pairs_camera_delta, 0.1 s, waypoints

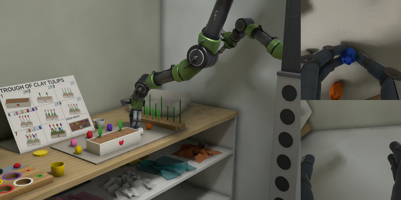R 354 -328 2207, -60 -7 80, -8 -99 -14, 126, tips 0 -75 146, 12 74 147, -12 74 147. L -86 126 1953, -16 97 18, -34 -22 92, 15, tips 0 15 144, 12 -18 146, -12 -17 147. Base. Camera 611, 0 -97 -23

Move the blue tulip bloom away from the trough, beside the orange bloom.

R: position x=-1 y=+0 z=+0 thumb thumb_x=+0 thumb_y=+0 thumb_z=+0 index index_x=+0 index_y=+0 index_z=+0 middle middle_x=+0 middle_y=+0 middle_z=+0 | L: position x=+0 y=+0 z=+0 rotation rx=-0.5 ry=-0.2 rz=+0.5 grip=-14 thumb thumb_x=+0 thumb_y=-3 thumb_z=-1 index index_x=+0 index_y=+3 index_z=-1 middle middle_x=+0 middle_y=+4 middle_z=-1 | base forward=+0 left=+0 turn_left=+0.0
